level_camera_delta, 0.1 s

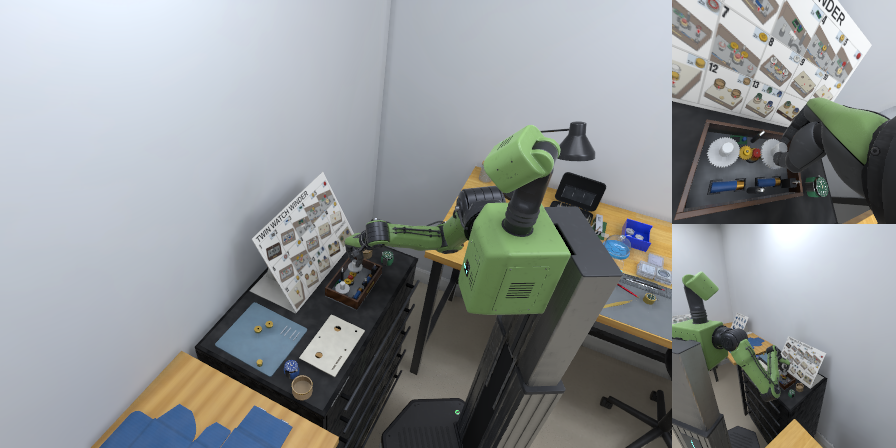R 85 1163 1148, 8 100 1, -56 4 83, 5, tips 16 33 124, 16 61 125, 7 45 63, -10 43 55. Base. Camera 2147, 1 66 76, 100 -2 0

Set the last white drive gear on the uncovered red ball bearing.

R510512529504513501495t501510497i502490497m500500500r500500500
